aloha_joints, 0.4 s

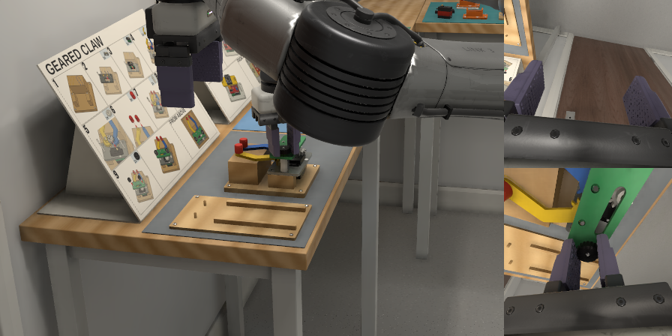R joints 96 30 -107 105 -89 75 134, 492 -99 86, 0 0 -100, -86 -51 0, 23. L joints 109 53 -88 102 105 -104 51, 499 292 315, 0 0 -100, 0 100 0, 94. Torso joints 314. Camera 148 1203 605, 27 -88 -38, -96 -28 -4
[1.899, 0.927, -1.539, 1.773, 1.829, -1.816, 0.882, 1.00, 1.668, 0.519, -1.869, 1.839, -1.557, 1.311, 2.337, 0.24, 0.314]

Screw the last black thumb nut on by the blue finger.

[1.899, 0.927, -1.539, 1.774, 1.829, -1.816, 0.882, 1.00, 1.668, 0.520, -1.869, 1.838, -1.557, 1.311, 2.343, 0.40, 0.314]
